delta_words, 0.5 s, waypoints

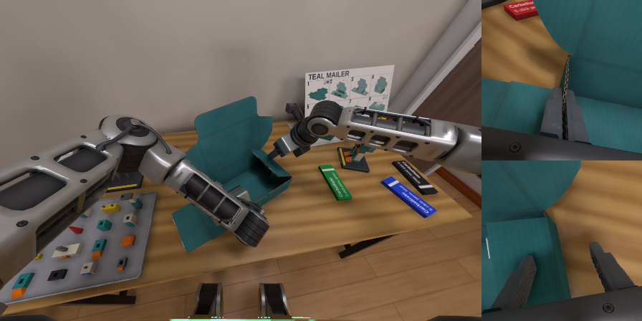R 131 388 387, -26 89 38, 83 0 56, 65. L -78 450 272, -48 50 72, 83 -1 56, 2. Base. Head 0 48. Camera 1263, 0 74 67, 100 0 0

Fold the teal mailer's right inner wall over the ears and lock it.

R left 19 down 39 near 14 tipaway 2 tipleft 2 close 16 L left 1 down 5 tipaway 1 tipleft 1 close 2 B500500500
